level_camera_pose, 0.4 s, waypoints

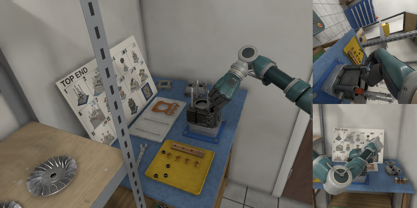R 166 504 671, -53 84 10, -40 -15 -90, 0, tips 18 36 106, 19 53 108, 7 44 66, -10 41 59, -21 41 54. Base. Camera 1443, -6 57 82, 99 10 0
R542626418447584510460485410000t500500500i500500500m500500500r500500500l500500500 B500500500

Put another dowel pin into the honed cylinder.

R541626417448585510459485410000t500503499i500498499m500500501
